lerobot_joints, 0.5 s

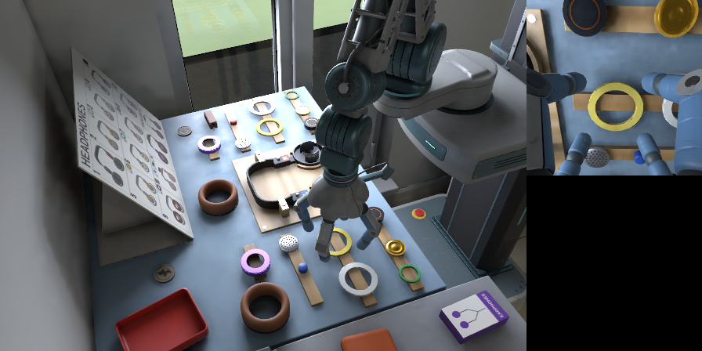R joints -8 -30 19 136 0 24 -8, 437 193 27, 0 0 -100, 69 72 0, 90, tips 0 -54 157, 54 0 157, 0 55 157, -54 0 157. Torso joints 554. Camera 716 716 768, -19 -69 -70, -95 31 -5
{"j1.pos": -8.2, "j2.pos": -30.5, "j3.pos": 19.3, "j4.pos": 136.3, "j5.pos": 0.1, "j6.pos": 24.4, "j7.pos": -7.5, "grip.pos": 56, "thumb_x.pos": 0.0, "thumb_y.pos": -54.5, "thumb_z.pos": 157.3, "index_x.pos": 54.1, "index_y.pos": 0.0, "index_z.pos": 157.4, "middle_x.pos": 0.0, "middle_y.pos": 54.5, "middle_z.pos": 157.5, "ring_x.pos": -54.1, "ring_y.pos": 0.0, "ring_z.pos": 157.5, "t1.pos": 553.8}

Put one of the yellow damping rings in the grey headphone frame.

{"j1.pos": -8.3, "j2.pos": -30.4, "j3.pos": 22.2, "j4.pos": 136.2, "j5.pos": 0.2, "j6.pos": 21.6, "j7.pos": -7.5, "grip.pos": 56, "thumb_x.pos": 0.0, "thumb_y.pos": -54.1, "thumb_z.pos": 157.3, "index_x.pos": 54.9, "index_y.pos": 0.0, "index_z.pos": 157.5, "middle_x.pos": 0.0, "middle_y.pos": 54.8, "middle_z.pos": 157.5, "ring_x.pos": -54.9, "ring_y.pos": 0.0, "ring_z.pos": 157.5, "t1.pos": 553.7}
